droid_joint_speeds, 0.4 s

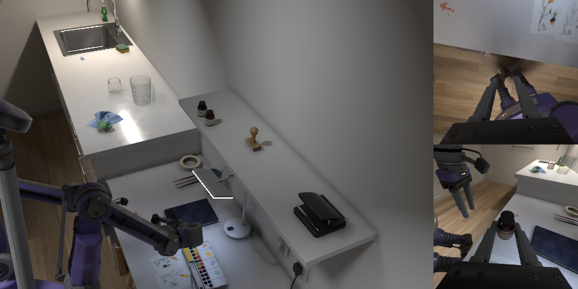R joints 46 9 133 69 108 74, 307 -256 198, 37 83 -41, 91 -41 0, 37. L joints -46 -2 116 -7 83 -163, 224 -91 136, 0 0 -100, -50 -87 0, 38. Torso joints 246. Camera -722 -865 1436, 76 27 -59, 34 -94 1

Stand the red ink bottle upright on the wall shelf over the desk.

[0.39, -0.41, -0.66, 0.07, -0.11, 0.10, 1.00, 0.00, 0.00, 0.00, 0.00, 0.00, 0.00, 0.52, 0.000]
